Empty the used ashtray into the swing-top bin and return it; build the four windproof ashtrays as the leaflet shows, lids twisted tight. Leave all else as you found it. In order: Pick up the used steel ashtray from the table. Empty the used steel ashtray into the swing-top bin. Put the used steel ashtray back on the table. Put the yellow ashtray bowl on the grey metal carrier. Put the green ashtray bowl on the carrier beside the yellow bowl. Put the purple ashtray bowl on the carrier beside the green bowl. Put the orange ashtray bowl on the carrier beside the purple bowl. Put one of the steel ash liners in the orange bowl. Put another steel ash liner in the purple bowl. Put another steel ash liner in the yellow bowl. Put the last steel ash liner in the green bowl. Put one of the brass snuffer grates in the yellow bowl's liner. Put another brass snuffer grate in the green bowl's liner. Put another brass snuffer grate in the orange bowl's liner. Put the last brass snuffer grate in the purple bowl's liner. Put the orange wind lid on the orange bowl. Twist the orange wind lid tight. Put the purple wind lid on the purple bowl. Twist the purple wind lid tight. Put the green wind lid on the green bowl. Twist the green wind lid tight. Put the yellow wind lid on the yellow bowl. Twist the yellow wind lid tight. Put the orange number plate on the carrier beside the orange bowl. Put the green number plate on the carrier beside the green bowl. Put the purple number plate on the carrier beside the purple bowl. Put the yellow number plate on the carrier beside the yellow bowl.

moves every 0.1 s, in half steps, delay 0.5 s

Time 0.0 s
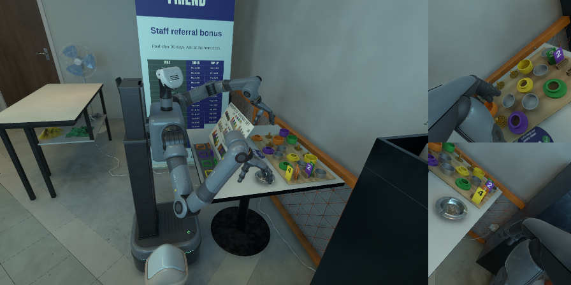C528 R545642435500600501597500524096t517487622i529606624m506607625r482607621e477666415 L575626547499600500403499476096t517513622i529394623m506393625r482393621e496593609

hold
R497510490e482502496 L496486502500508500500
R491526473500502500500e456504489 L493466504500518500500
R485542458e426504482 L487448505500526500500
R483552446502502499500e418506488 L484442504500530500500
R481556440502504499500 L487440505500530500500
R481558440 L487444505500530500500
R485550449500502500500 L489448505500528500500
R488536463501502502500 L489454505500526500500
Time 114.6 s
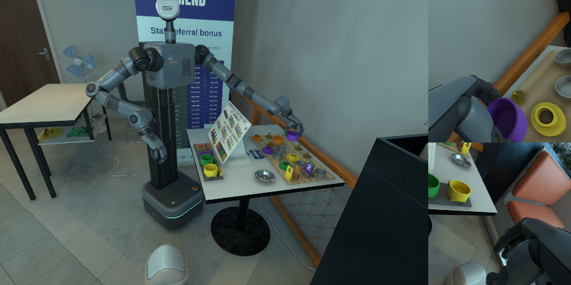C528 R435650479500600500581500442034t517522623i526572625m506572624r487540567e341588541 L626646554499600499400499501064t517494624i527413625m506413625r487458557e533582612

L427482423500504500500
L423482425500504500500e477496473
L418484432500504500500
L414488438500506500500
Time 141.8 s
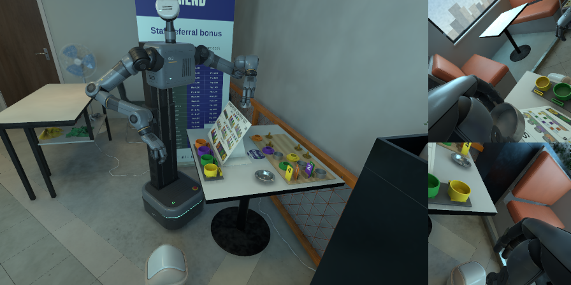C528 R435651479500600500581500442034t517522623i526572625m506572624r487540567e341587541 L544592544500600500509500600056t517490624i527417625m506418624r486457556e541573652

L429580523
L432582526501498502500
L433582527
L436584528500496500500
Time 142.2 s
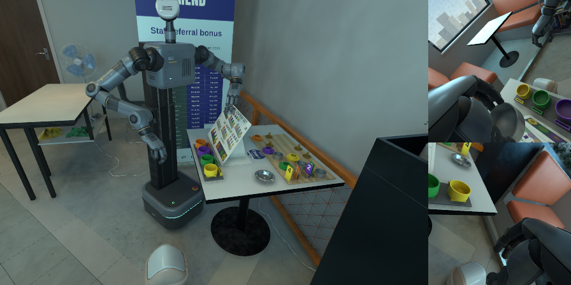C528 R435650479500600500581500442034t517522623i526572625m506572624r487540567e341587541 L521605546499600501520500598056t517490624i527417625m506418624r486457556e537580655

L438584527500494500500
L440586528500492500500
L443586529500494500500
L449582528500494500500
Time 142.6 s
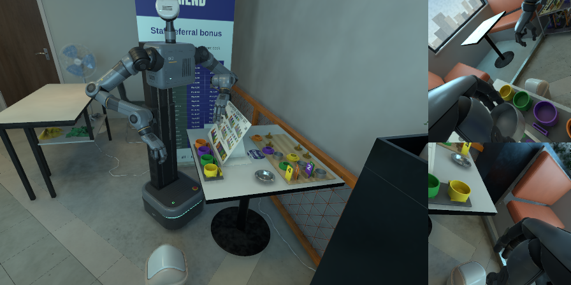C528 R435651479500600500581500442034t517522623i526572625m506572624r487540567e341587541 L507620550499600500521500598056t517490624i527417625m506418624r486457556e529588661

L458574524499494498500
L469562518500494500500
L481548512
L492524506
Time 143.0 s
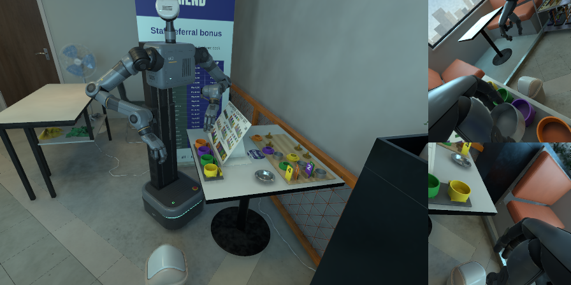C528 R435650479500600500581500442034t517522623i526572625m506572624r487540567e341587541 L492641557499600501516500599056t517490624i527417625m506418624r486457556e518597667

L498508501
hold
hold
L501498502
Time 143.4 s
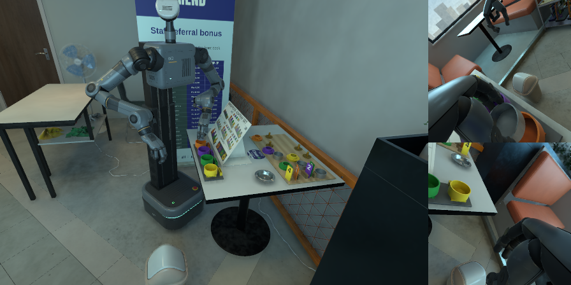C528 R435650479500600500581500442034t517522623i526572625m506572624r487540567e341587541 L483656562499600501512500599056t517490624i527417625m506418624r486457556e506602672

L501500506501500497500
L502504508
L500508504
L501510502
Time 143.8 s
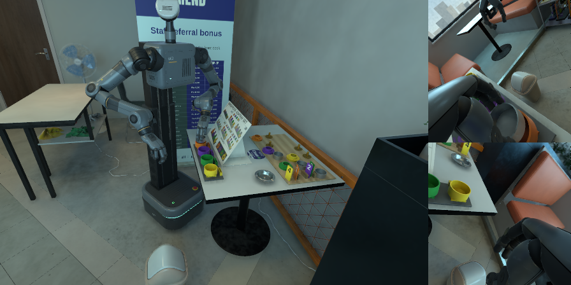C528 R435651479500600500581500442034t517522623i526572625m506572624r487540567e341587542 L481660563498600501512500599056t517490624i527417625m506418624r486457556e505603673

L500510500
L500508500
L500508500
L500510500
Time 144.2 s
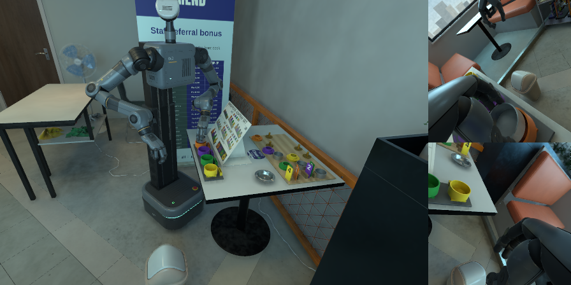C528 R435651479500600500581500442034t517522623i526572625m506572624r487540567e341587542 L482661564500600501512499599056t517490624i527417625m506418624r486457556e505603674

L500510500
L500510500
L500510500
L500508500
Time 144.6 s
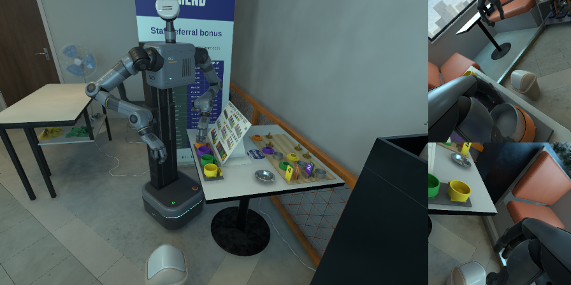C528 R435651479500600500581500442034t517522623i526572625m506572624r487540567e341587542 L482663564500600501512499599056t517490624i527417625m506418624r486457556e504603674

L500504500
hold
hold
Lt501494500i500503500m500503500
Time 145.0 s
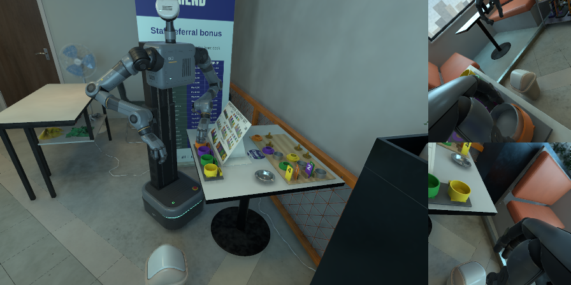C528 R435650479500600500581500442034t517522623i526572625m506572624r487540567e341587542 L482665564500600501512499599056t517490624i527417625m506418624r486457556e504604673

Lt500499500i500500501m500501500
L501498502t500501500i500499500m500499500
L500494500t500502500i500498500m500498500
L500480500t500502500m500497500
L502466499t500501500m500499500
L518458495500504500500t500506500i501494500m500493500r500501502
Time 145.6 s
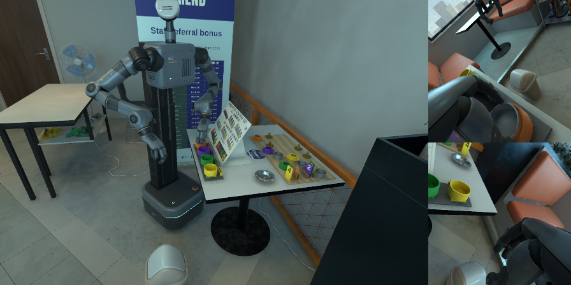C528 R435650479500600500581500442034t517522623i526572625m506572624r487540567e341587542 L482666564500600501512499599056t517491624i527417625m506418624r486457556e503604673

L536452491500508500500i501493500m500493500r500501505
L552442487500510500500r500501505
L561432482500512500500m500497500r500501505
L563424483501512502500r500501505
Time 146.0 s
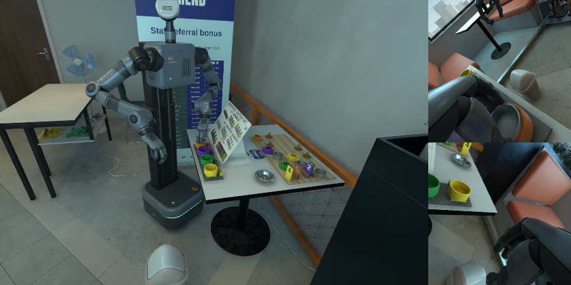C528 R435651479500600500581500442034t517522623i526572625m506572624r487540567e341587542 L482664564500600501512499599061t517493624i527415625m506416624r486457556e504603674

L563420483501510502500r500501504
L563416483500506500500r500501504
L565416482500504500500
L563416483
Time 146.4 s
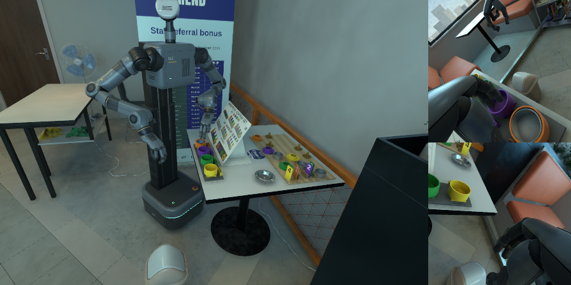C528 R435650479500600500581500442034t517522623i526572625m506572624r487540567e341587542 L488654562500600501516499599073t517498624i528409625m506409625r487458560e512599672

L564416485500498500500
L564416485500494500500
L566420484500490500500
L571424484500484500500
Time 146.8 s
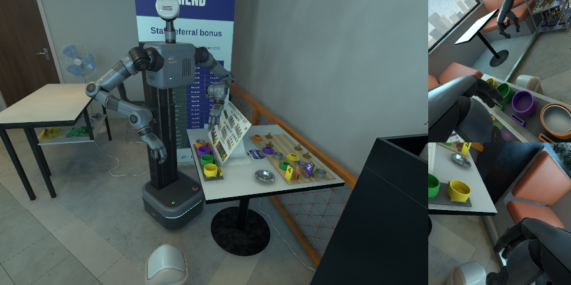C528 R435651479500600500581500442034t517522623i526572625m506572624r487540567e341587542 L501639559499600501523499597074t517499624i528408625m506408625r487459565e526587669

L576428486501480502500
L583438487501474502500
L590452487500470500500
L596474487500466500500
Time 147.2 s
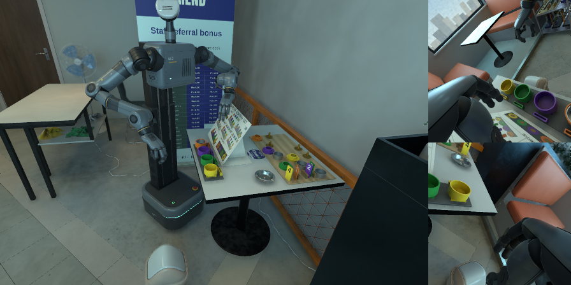C528 R435651479500600500581500442034t517522623i526572625m506572624r487540567e341587542 L517618555499600501522500597074t517499624i528408625m506408625r487460567e535576666

L599494487500464500500
L599514487499466498500
L599530487501468497500
L595544487501472497500
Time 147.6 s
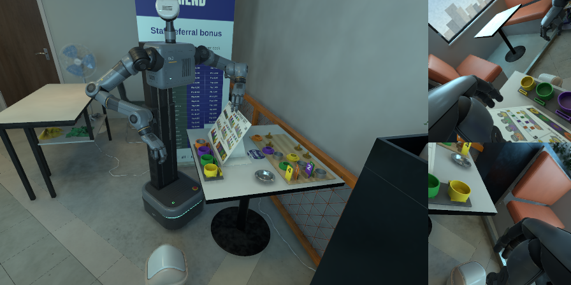C528 R435650479500600500581500442034t517522623i526572625m506572624r487540567e341587542 L531604552499600501511499599074t517499624i528408625m506408625r487460567e539569663

L590554487499474498500
L585564490499476498500
L580568490499480498500
L577574492499482498500
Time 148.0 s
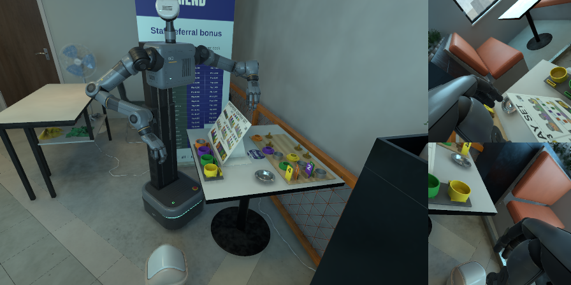C528 R435650479500600500581500442034t517522623i526572625m506572624r487540567e341587542 L555601548498600501482499598074t517499624i528408625m506408625r487460567e541568660

L574578491499484498500
L568586492499486498500
L563588492499488498500
L556592491499490498500
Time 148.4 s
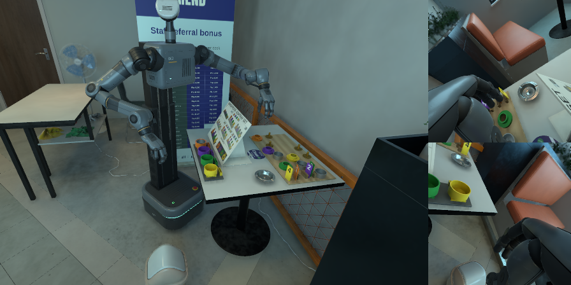C528 R435650479500600500581500442034t517522623i526572625m506572624r487540567e341587542 L574612546498600501463499593074t517499624i528408625m506408625r487460567e541572654

L550594492501492497500
L542600494501494497500
L536600495499496498500
L523590497
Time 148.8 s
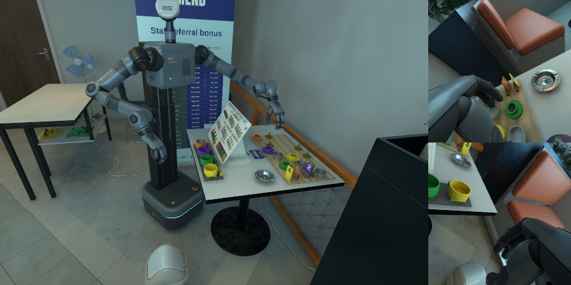C528 R435650479500600500581500442034t517522623i526572625m506572624r487540567e341587542 L589626544498600500453499588074t517499624i528408625m506408625r487460567e540578645

L513576498
L506562499501500497500
L504548498
L502526499
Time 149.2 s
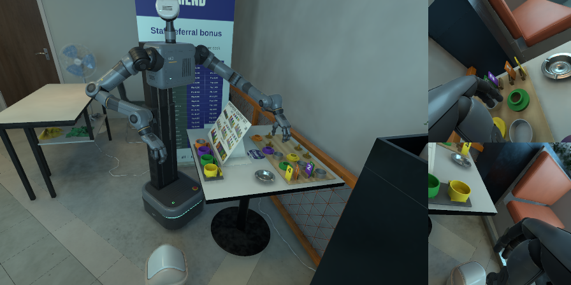C528 R435650479500600500581500442034t517522623i526572625m506572624r487540567e341587542 L601645543498600501446498584074t517499624i528408625m506408625r487460567e537583633

L500510500
hold
hold
L499510498498498501500
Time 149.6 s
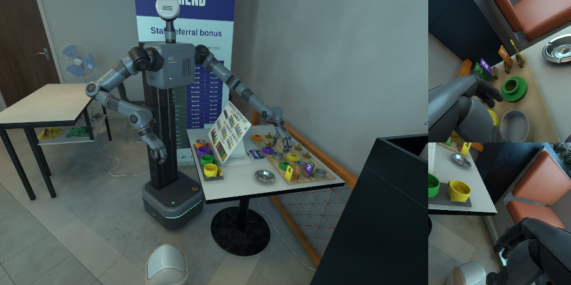C528 R435651479500600500581500442034t517522623i526572625m506572624r487540567e341587542 L606663542498600500445499584074t517499624i528408625m506408625r487460567e533585620

L498520496
L497524495
L498520496t500499500i500501500m500503500
L495512496t500496500i500503500m500505500e496482466
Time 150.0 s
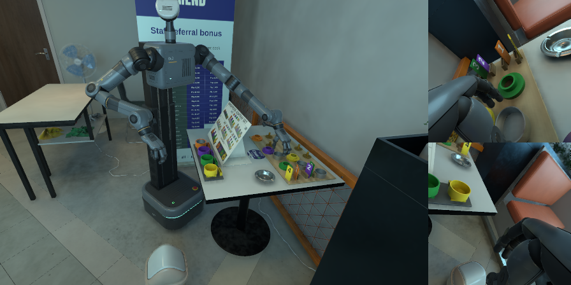C528 R435651479500600500581500442034t517522623i526572625m506572624r487540567e341587542 L606668542499600500445499583074t517499624i528408625m506408625r487460567e532585616

L497506499m500505500e506484490
L501504506t500496500i500503500m500505500e506490499
Lt500496500i500503500m500505500e503496501
Li500503500m500505500
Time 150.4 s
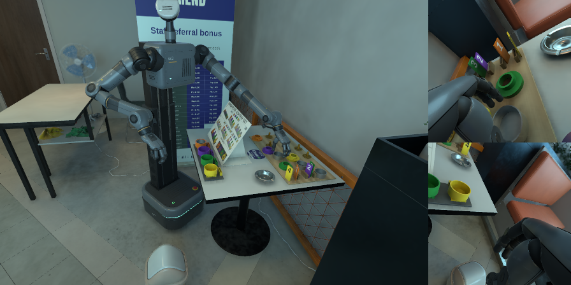C528 R435650479500600500581500442034t517522623i526572625m506572624r487540567e341587542 L606672542498600500444499583074t517499624i528408625m506408625r487460567e530584610

Lt500497500i500503500m500505500
Lt500497500i500503500m500505500
L500500500t500501500i500503500m500500499
Li500504500m500499500
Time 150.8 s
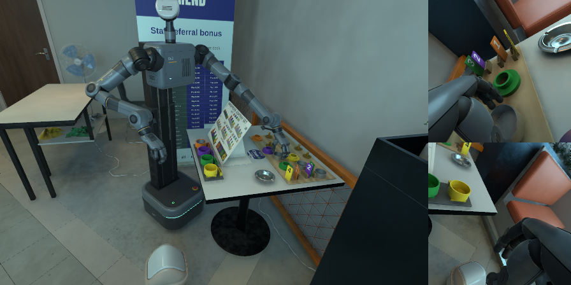C528 R435651479500600500581500442034t517522623i526572625m506572624r487540567e341587542 L605674542499600500444499583067t517495624i527411625m506413625r487460567e530581606

Li500504500
Li500504500
Li500499500
L502496499t500495500i500501500m500503500r500500499e505500511
L502484499t500490499i500503499m500505499r500500497e524498546
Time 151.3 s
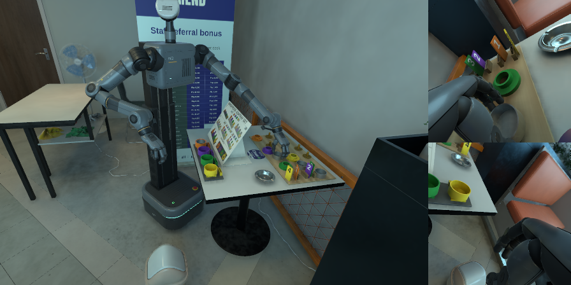C528 R435651479500600500581500442034t517522623i526572625m506572624r487540567e341587542 L605674542499600500444499583060t517493624i527416625m506418625r487460567e530581606

L501472502t500489499i500505499m500505499
L494452501t500491500r500500497
L486432498t501489500i499507500m500507499r500500497
L477418494r500500497
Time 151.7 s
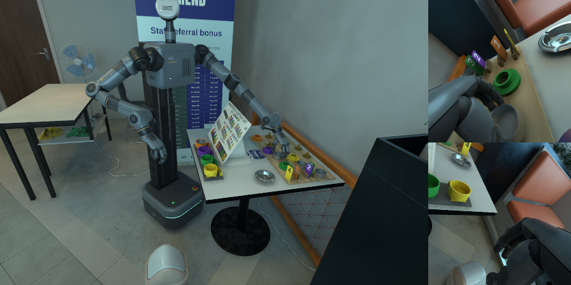C528 R435651479500600500581500442034t517522623i526572625m506572624r487540567e341587542 L605674542498600500444499583060t517494624i527418625m506417625r487460567e530581605

L469418489r500500497
L477446489
Lr500500497
hold
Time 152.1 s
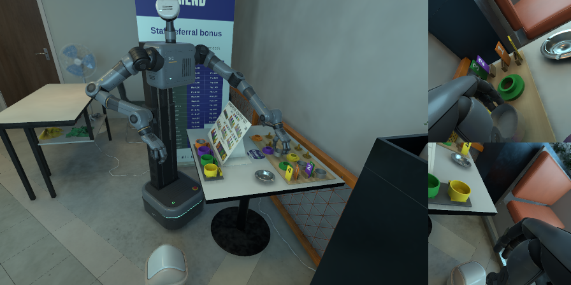C528 R435651479500600500581500442034t517522623i526572625m506572624r487540567e341587542 L605666541499600500444499583057t516492623i527418624m506418624r487460563e537579618

hold
Lt501488499r500499498
hold
L498492501
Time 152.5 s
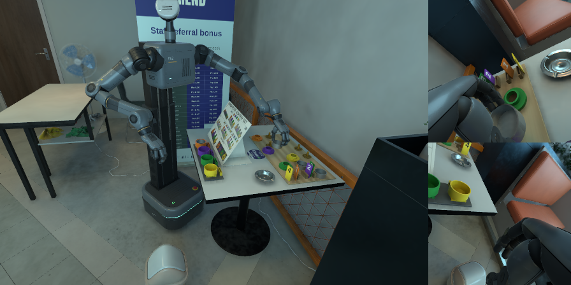C528 R434650479500600500581500442034t517522623i526572625m506572624r487540567e341587541 L600652540499600500444499583056t517492624i527419625m506419624r487460560e542572631

L500482500r500498499
L503472487500506500500
L508468467500516500500
L508462442500522500500
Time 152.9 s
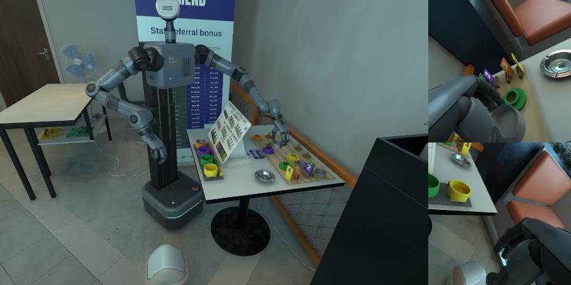C528 R435651479500600500581500442034t517522623i526572625m506572624r487540567e341587542 L600653540498600500444499583056t517492624i527419625m506419624r487459558e542572631

L506458423502524499500
L493454412502524499500
L479452407499520498500
L463452411
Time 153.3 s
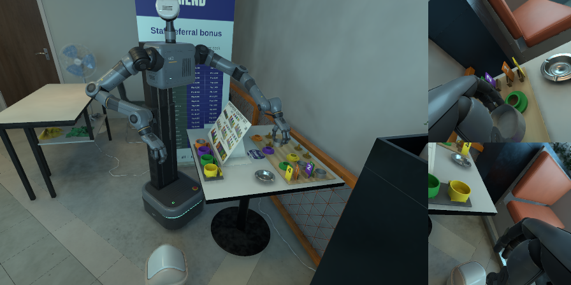C528 R435650480500600500581500442034t517522623i526572625m506572624r487540567e341587542 L601648538498600500447499585056t517492623i527419625m506419624r486457556e543571631

L449452418500500500500e485472454
L435456430502490499500e501476484
L421460442499482498500
L407468455499474498500
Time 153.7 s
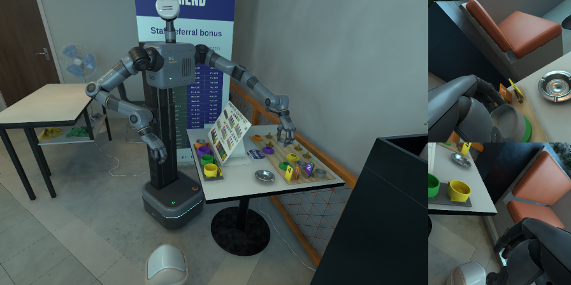C528 R435651479500600500581500442034t517522623i526572625m506572624r487540567e341587542 L601641524498600500461499592056t517492623i527419625m506419624r486457556e541567613

L400474468500468500500
L397482479498466501500
L393488489498464501500
L392494499500464500500
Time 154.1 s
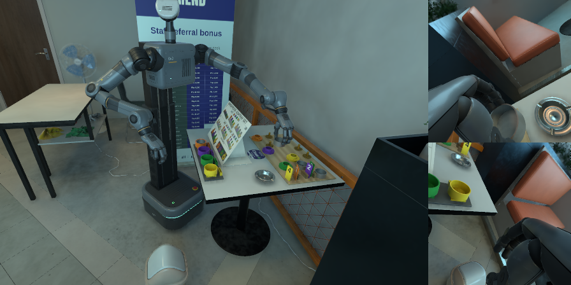C528 R435651479500600500581500442034t517522623i526572625m506572624r487540567e341588542 L591630506499600501462499593056t517492623i527419625m506419624r486457556e537562602

L392498508501464502500e493514495
L394506516501464502500e489516488
L395512523501466502500e486520487
L396516529500468500500e485526488
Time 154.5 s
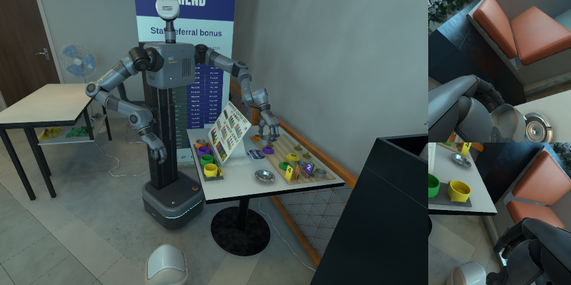C528 R435650479500600500581500442034t517522623i526572625m506572624r487540567e341588541 L570625498500600500443500582056t517492623i527419625m506419624r486457556e540561606

L398520534500470500500e482528487
L401528539501474502500
L403532543503478501500
L408536549503482501500
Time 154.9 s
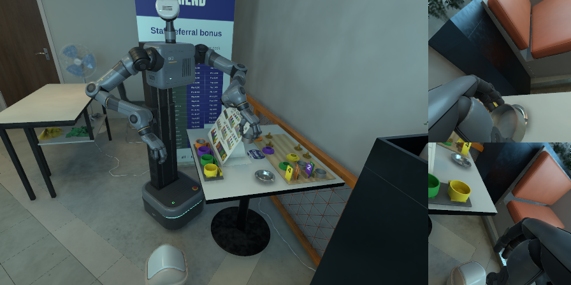C528 R435650479500600500581500442034t517522623i526572625m506572624r487540567e341587541 L543625500500600500421500561056t517492623i527419625m506419624r486457556e538565606

L413540554503486501500e479536499
L418546555503490501500e480536506
L424550557e481538512
L430556561501502502500e486536521
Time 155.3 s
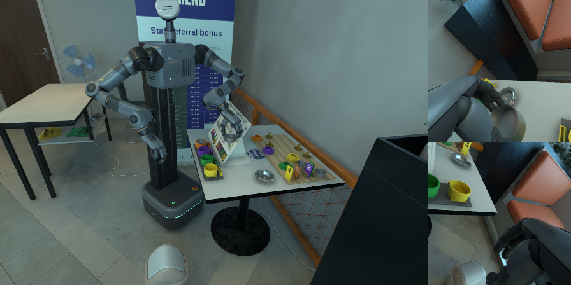C528 R435651479500600500581500442034t517522623i526572625m506572624r487540567e341587541 L521629508500600499410500544056t517492623i527419625m506419624r486457556e535571604

L436562564501510502500e490532525
L447564563502516499500e497526529
L459566557502520499500e502518530
L472560546500520500500e505512527
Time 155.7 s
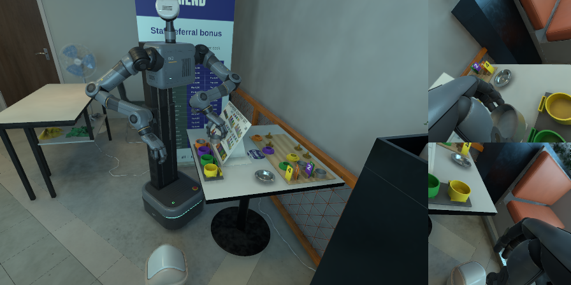C528 R435650479500600500581500442034t517522623i526572625m506572624r487540567e341587541 L503638520500600500406500535056t517492623i527419625m506419624r486457556e530580604

L483550533501518502500
L494534519501512502500
L499516507
hold
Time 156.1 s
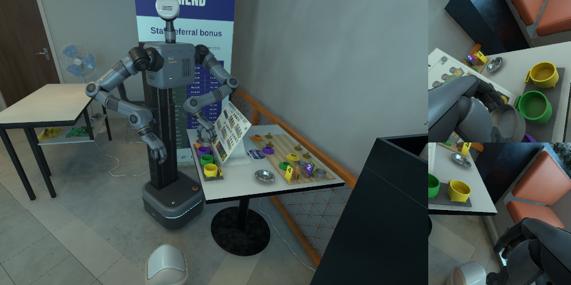C528 R435651479500600500581500442034t517522623i526572625m506572624r487540567e341587542 L490651533500600500410500543056t517492623i527419625m506419624r486457556e528587609

hold
hold
L504500500499500498500
L508502498
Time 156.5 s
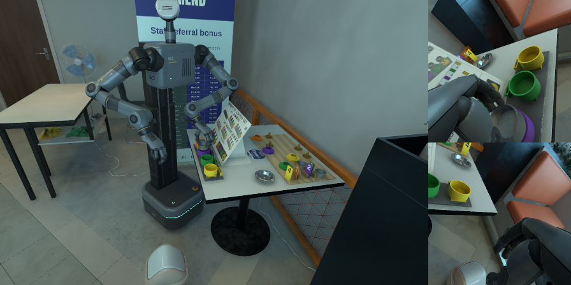C528 R435650479500600500581500442034t517522623i526572625m506572624r487540567e341588541 L487660539500600500415500552056t517492623i527419625m506419624r486457556e528589614

L506506499499500498500
L503508501
L498510501
L498510501
L500508500
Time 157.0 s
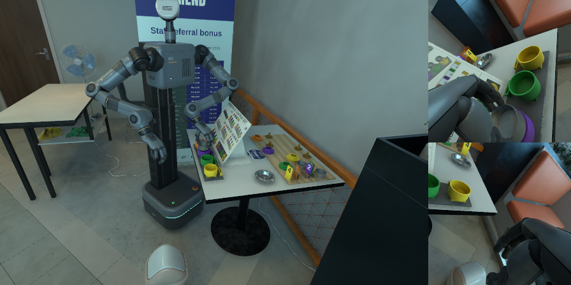C528 R435651479500600500581500442034t517522623i526572625m506572624r487540567e341588541 L487661539500600500415500553056t517492623i527419625m506419624r486457556e528589614

L500508500
L500508500
L500510500
L500510500
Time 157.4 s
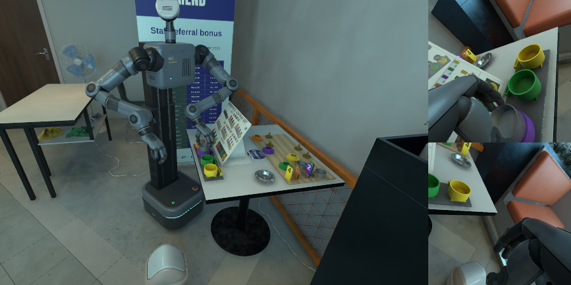C528 R435651479500600500581500442034t517522623i526572625m506572624r487540567e341588541 L488663539501600500415501553056t517492623i527419625m506419624r486457556e528589614

L500508500
L500504500
hold
hold
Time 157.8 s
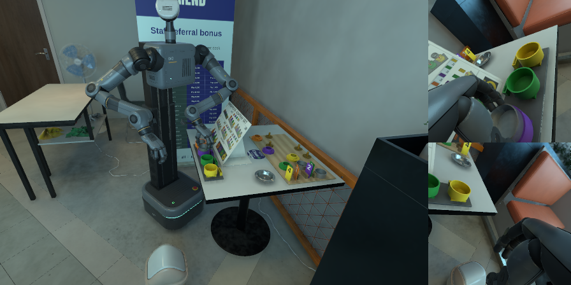C528 R435651479500600500581500442034t517522623i526572625m506572624r487540567e341588541 L488665539501600500415501553056t517492623i527419625m506419624r486457556e527590614

Lt501491500i500504499m500504499
L501498502t500497500i500501500m500502500
Lt500501500i500499500m500499500
L500494500t500501500i500499500m500499500
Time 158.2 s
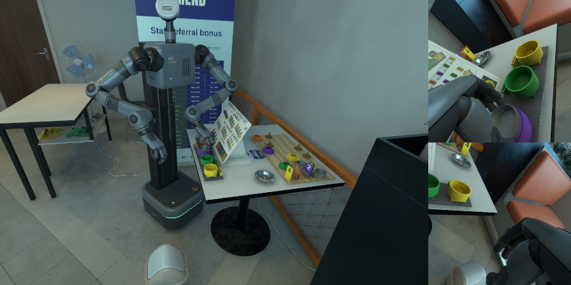C528 R435651479500600500581500442034t517522623i526572625m506572624r487540567e341588541 L488666539501600500415501553056t517492623i527419625m506419624r486457556e527591614

L500480500t500502500i500498500m500498500e506488495
L502464499t500501500i500499500m500499500
L502452499t500504500i500497500m500496500
L502444499t500507500i501491500m500491500r500502504
L508430498500504500500t500505500m500491500r500501505e521472501
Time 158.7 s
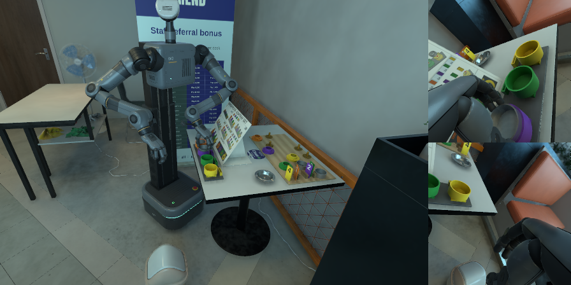C528 R435651479500600500581500442034t517522623i526572625m506572624r487540567e341588541 L488666539501600500415501553059t517493623i527418625m506418625r486457556e527591614

L516420496500506500500t500502500r500501505e529462503
L532418493501510502500r500501506e535454511
L544426489501512502500r500501505e537450519
L540442482501510502500r500501504
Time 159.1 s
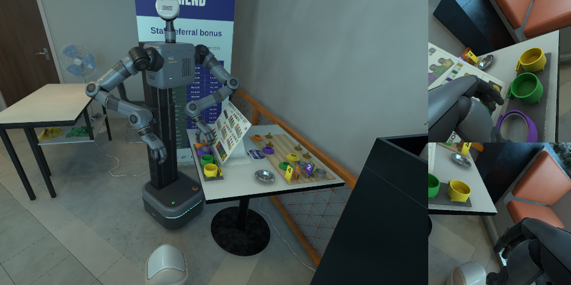C528 R435651479500600500581500442034t517522623i526572625m506572624r487540567e341587542 L488658539501600500415501553064t516496623i527416625m506415625r486457556e529588614

L527462477
L512482485r500500501
L504494494500500500500r500500501
hold
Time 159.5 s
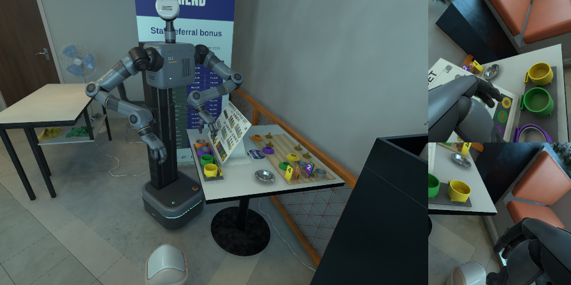C528 R435651479500600500581500442034t517522623i526572625m506572624r487540567e341587542 L493641538500600500418500557075t516499623i528408625m506408625r487459563e535581616

hold
hold
hold
B496500497
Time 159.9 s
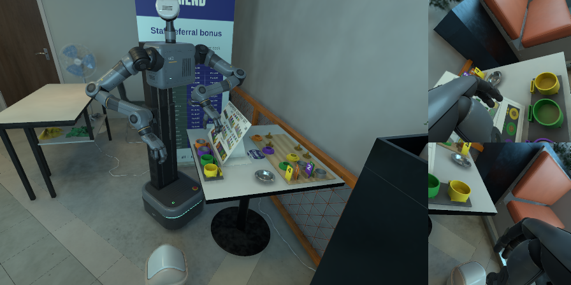C528 R435651479500600500581500442034t517522623i526572625m506572624r487540567e341587542 L498634534499600500420499560075t516499623i528408625m506407625r487459566e539575617

B483500489
B468501478
R490496507 B459501471
B461501473
